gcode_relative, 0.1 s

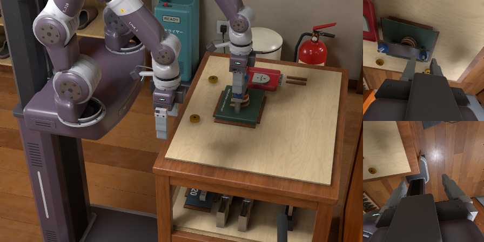R 299 -175 194, -1 0 -100, 0 -100 0, 94. L 437 139 133, 0 0 -100, 2 -100 0, 38. Base. Camera 660 -1408 1162, -20 77 -60, 97 25 -1

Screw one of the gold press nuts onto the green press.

T1 G91 G1 X-0.3 Y0.0 Z0.1
T2 G91 G1 X-11.7 Y-5.4 Z-0.7 A0.0 B-0.1 C7.3 S46.5
